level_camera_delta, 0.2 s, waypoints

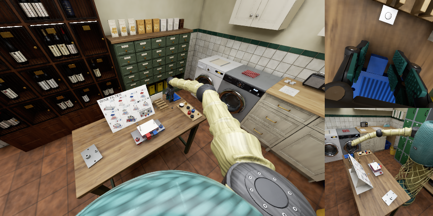R 84 793 946, 0 100 0, -57 0 82, 47. Base. Camera 812, 0 70 71, 100 0 0

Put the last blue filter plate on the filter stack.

R500500500500500500477 B500500500
